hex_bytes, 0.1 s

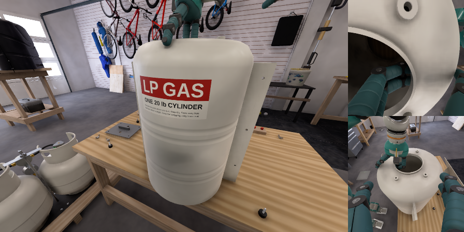R 199 -139 316, -78 53 34, 42 3 91, 126, tips 0 -75 146, 12 74 147, -12 74 147. L 26 -6 338, -8 98 -17, -42 -18 -89, 63, tips 0 96 132, 12 15 123, -12 16 123. Base. Head 36 26. Camera 1075, 0 44 90, 100 0 0

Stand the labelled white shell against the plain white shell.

80080080080080080000080080080080080080080080080080080080080080080081A8008008008007CB8498007CA84A800800800800800
